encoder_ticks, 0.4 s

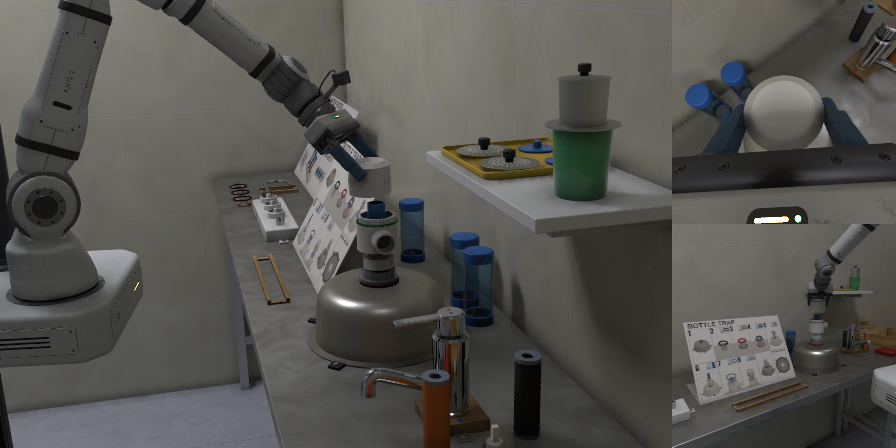R joints -21 15 116 -68 35 101, 618 83 1123, 63 -33 -70, -45 -89 1, 75. Torso joints 546. Base. Camera 541 -1383 1450, 1 96 -28, 100 -2 -5
1814,2219,3366,1274,2446,3197,75,546,0,0,2048

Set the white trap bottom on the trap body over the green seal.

1828,2246,3364,1236,2428,3232,63,546,0,0,2048
